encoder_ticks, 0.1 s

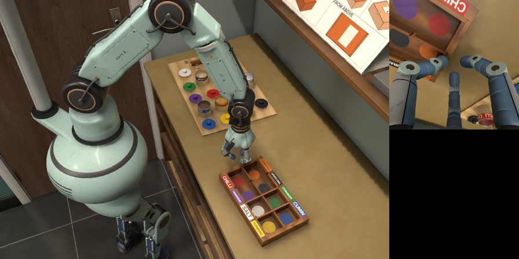R joints 59 38 115 7 24 -128, 226 -395 82, 1 -3 -100, 47 88 -2, 23, tips 0 -20 146, 16 10 147, -16 10 146. Torso joints 322. Base. Camera -448 -759 1090, 51 42 -75, 60 -80 -4
2721,2484,3354,2131,2316,594,23,0,-20,146,16,10,147,-16,10,146,322,0,0,2048

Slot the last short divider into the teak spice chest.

2648,2467,3385,2128,2303,675,23,0,-20,147,16,10,146,-16,9,146,322,0,0,2048
